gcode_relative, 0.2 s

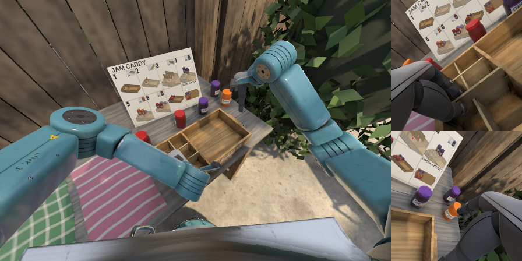R 544 -200 1033, 0 0 -100, 100 0 0, 96, tips 15 -12 123, 21 106 124, 4 106 125. L 356 35 871, 14 -2 -99, -82 -56 -10, 0, tips 15 -41 124, 21 -53 126, 3 -54 125. Base. Camera 128 -6 1396, 60 -5 -80, -8 -100 0

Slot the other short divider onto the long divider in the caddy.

T2 G91 G1 X-0.1 Y-0.1 Z-8.0
